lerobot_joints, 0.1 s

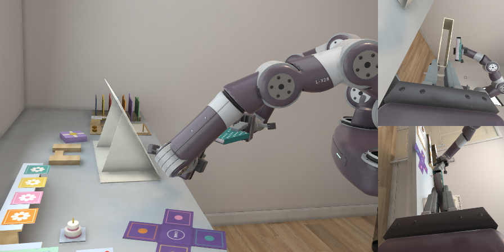R joints 30 37 68 51 -104 -95 112, 450 -164 976, 26 96 -2, 0 2 100, 15. L joints 14 53 45 42 -114 -86 -68, 518 91 948, -4 -95 -30, -29 -28 92, 21. Torso joints 741. Base. Camera 323 987 1278, 24 -94 -25, -96 -27 9
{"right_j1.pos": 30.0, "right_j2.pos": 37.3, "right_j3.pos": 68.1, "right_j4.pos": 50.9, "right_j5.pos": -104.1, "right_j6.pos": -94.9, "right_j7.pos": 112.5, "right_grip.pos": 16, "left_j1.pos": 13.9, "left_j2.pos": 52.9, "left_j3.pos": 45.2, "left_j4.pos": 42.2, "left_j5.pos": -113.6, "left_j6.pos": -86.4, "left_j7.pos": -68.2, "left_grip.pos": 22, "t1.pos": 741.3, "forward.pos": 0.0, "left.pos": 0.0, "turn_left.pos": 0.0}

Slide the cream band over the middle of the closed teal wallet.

{"right_j1.pos": 30.0, "right_j2.pos": 37.3, "right_j3.pos": 68.1, "right_j4.pos": 50.9, "right_j5.pos": -104.0, "right_j6.pos": -95.0, "right_j7.pos": 112.4, "right_grip.pos": 10, "left_j1.pos": 13.9, "left_j2.pos": 53.2, "left_j3.pos": 46.4, "left_j4.pos": 44.4, "left_j5.pos": -108.8, "left_j6.pos": -90.5, "left_j7.pos": -66.2, "left_grip.pos": 18, "t1.pos": 741.3, "forward.pos": 0.0, "left.pos": 0.1, "turn_left.pos": 0.0}
